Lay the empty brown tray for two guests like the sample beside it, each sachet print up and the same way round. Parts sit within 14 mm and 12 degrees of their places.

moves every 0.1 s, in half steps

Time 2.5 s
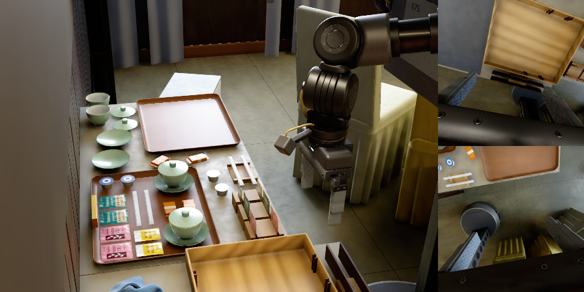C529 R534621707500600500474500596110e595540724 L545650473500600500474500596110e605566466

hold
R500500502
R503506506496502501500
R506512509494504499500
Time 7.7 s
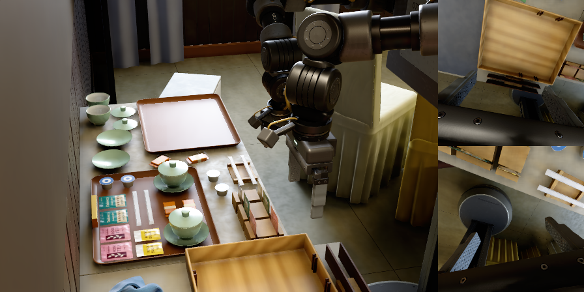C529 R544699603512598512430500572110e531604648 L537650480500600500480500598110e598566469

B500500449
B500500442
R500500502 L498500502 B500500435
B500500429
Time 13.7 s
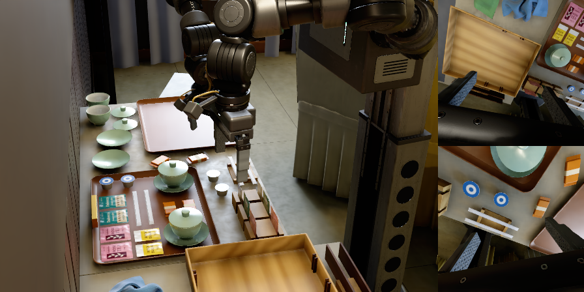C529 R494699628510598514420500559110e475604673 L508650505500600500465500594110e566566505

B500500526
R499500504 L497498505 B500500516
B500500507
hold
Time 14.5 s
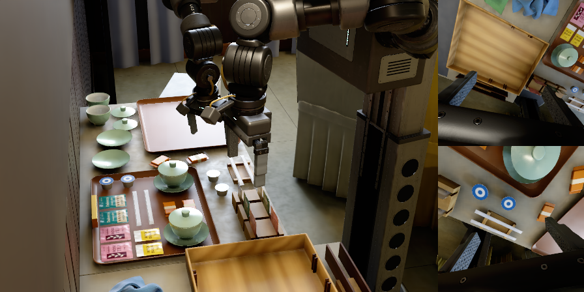C529 R495699624510598514417500556110e474604667 L513650502500600500461500592110e573566503

R501554496500500500460e506516478
R501582494500500500460e510546476
R501594494500500500460e511568482
R501584496500500500460e512560486
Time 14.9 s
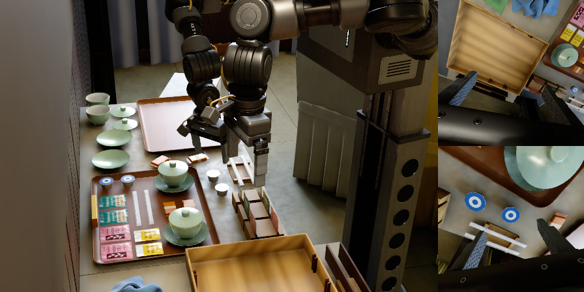C529 R495716623510598515417500556077e476613662 L513650502500600500461500592110e573567504

R502564498500500500469
R502536500
hold
hold
hold
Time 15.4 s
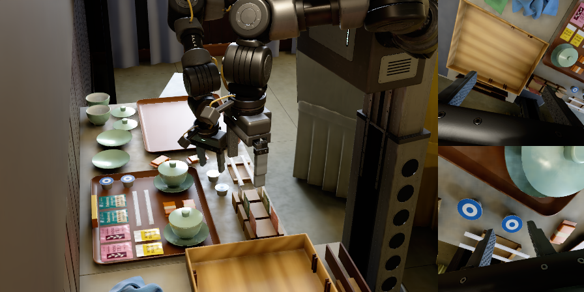C529 R495722623510598515417500556054e477619661 L513650502500600500461500592110e573566503

R501514504
R501528506498500500494
R501532508
R501528506
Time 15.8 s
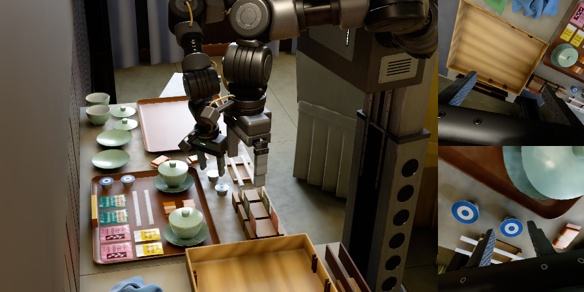C529 R495727623510599514417500556050e477622661 L513650502500600500461500592110e573566503

R503526506500500500497
R503522504
R502514502
hold
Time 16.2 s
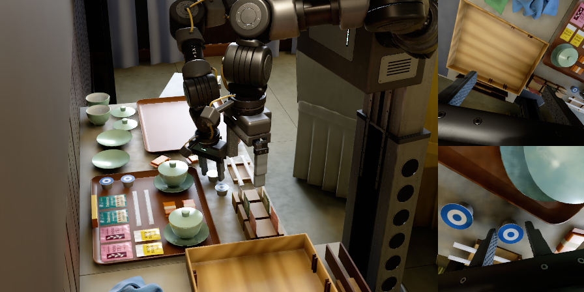C529 R496731624510598514417500556047e478626662 L513650502500600500461500592110e573566503

hold
R500500500500500500494
hold
R500500500500500500495
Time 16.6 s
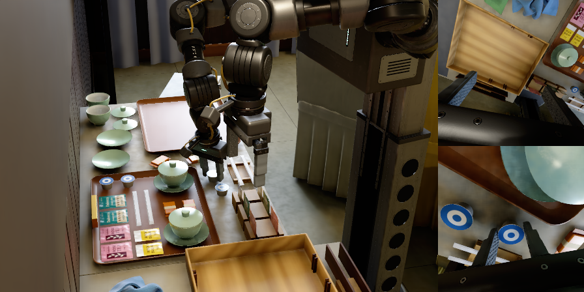C529 R496731624510599514417500556041e478626661 L513650502500600500461500592110e573566503

hold
hold
hold
R494472509500500500497
R486446523
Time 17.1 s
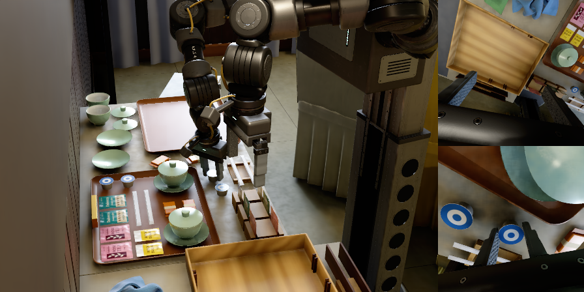C529 R496730625510598514417500556038e477625662 L513650502500600500461500592110e573566503

R468442555e468446557
R452460590e464454580
R441476611
R441488617
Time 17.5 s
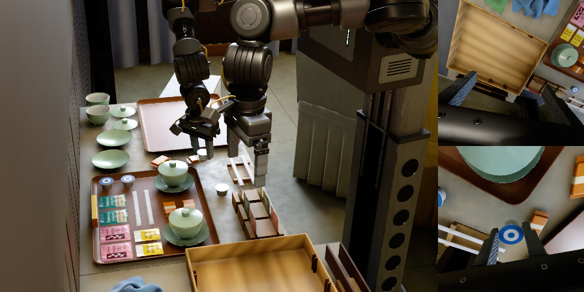C529 R487720640510599514417500556038e471615678 L513650502500600500461500592110e573566503

R443496617
R442498615e489500616
R442498615
R443498617
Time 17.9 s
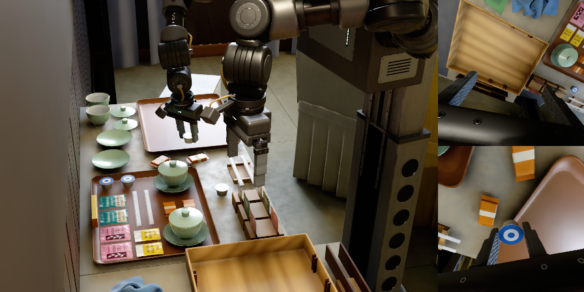C529 R475720665510599514417501556038e468614703 L513650502500600500461500592110e573566503

R441498617e510500608
R442498615e515502599
R443498617
R442496613
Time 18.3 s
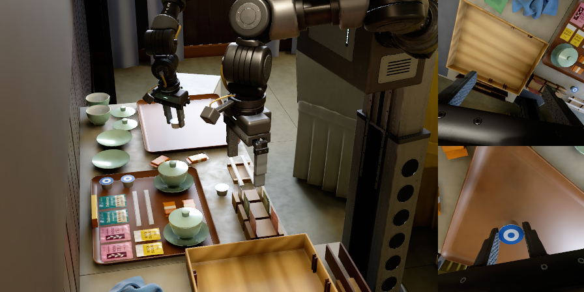C529 R464720689510599514417501556038e472613724 L513650502500600500461500592110e573566503

R440498615e525504579
R440498615
R443500617
R442498615
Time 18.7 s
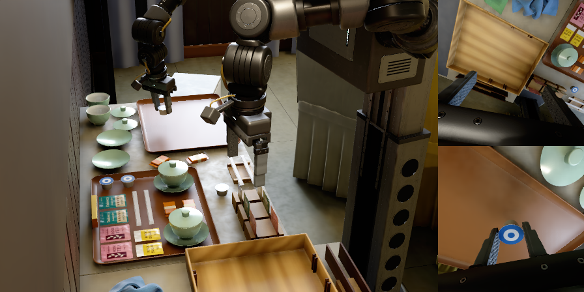C529 R452719713510599514417501556038e477613738 L513650502500600500461500592110e573566503

R444500614
R445504608
R451512595
R459522583
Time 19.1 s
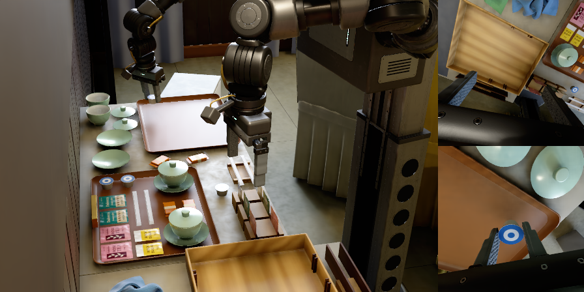C529 R441720735510599514417501556038e479615743 L513650502500600500461500592110e573566503

R473536560
R483546542
R491542518
R497530507500500502511
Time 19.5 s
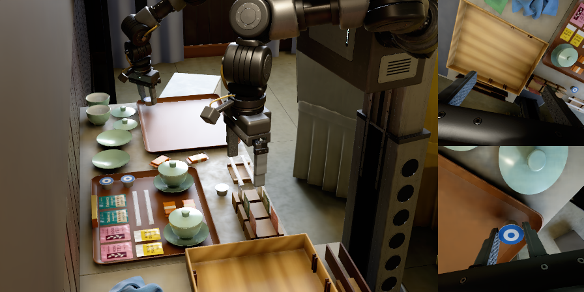C529 R437728745510598514417501556038e479622740 L513650502500600500461500592110e573566503

R500516498
hold
hold
hold
